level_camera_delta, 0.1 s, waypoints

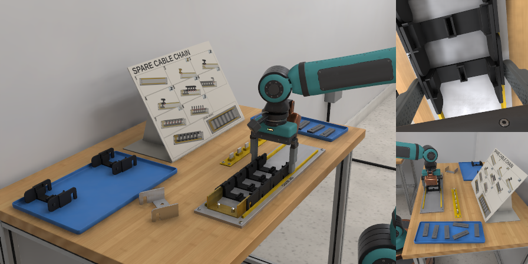R 194 619 1312, 0 100 0, -83 -1 55, 101. Camera 1504, -1 37 93, 100 2 0

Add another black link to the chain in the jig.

R499487500500501499500
